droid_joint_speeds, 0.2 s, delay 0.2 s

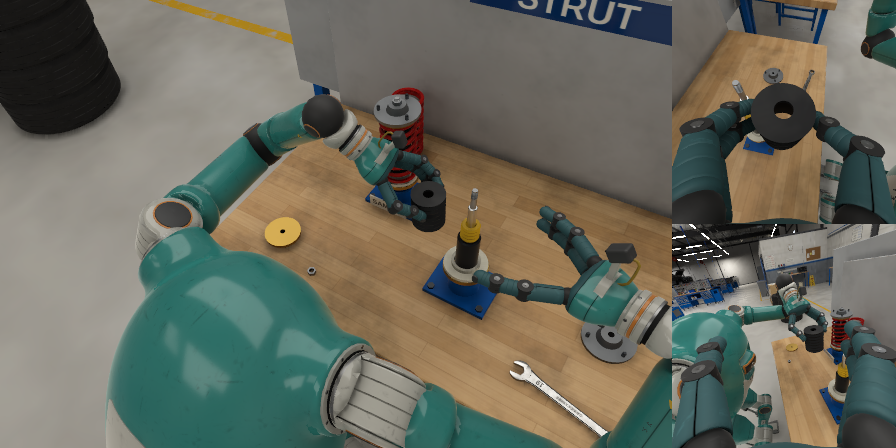R joints 43 59 54 115 -37 91 -100, 318 -295 487, 11 99 -7, 99 -12 -12, 126, tips 0 -75 146, 12 74 147, -12 74 147. L joints 95 39 -29 124 -102 82 -70, 417 -84 359, 20 -76 -62, -97 -25 -1, 55, tips 0 36 145, 12 -36 146, -12 -36 146. Torso joints 381. Base. Camera -118 -428 1076, 43 47 -77, 63 -76 -12

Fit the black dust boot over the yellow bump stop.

[0.00, 0.00, 0.00, 0.00, 0.00, 0.00, 0.00, 0.00, 0.000, 0.000, 0.000, 0.000, 0.000, 0.000, 0.000, 0.000, 0.000, 0.25, -0.14, -0.15, -0.50, -0.22, -0.04, -0.03, 0.69, 0.000, 0.000, 0.000, 0.000, 0.000, 0.000, 0.000, 0.000, 0.000, 0.000, 0.000, 0.000, 0.00]
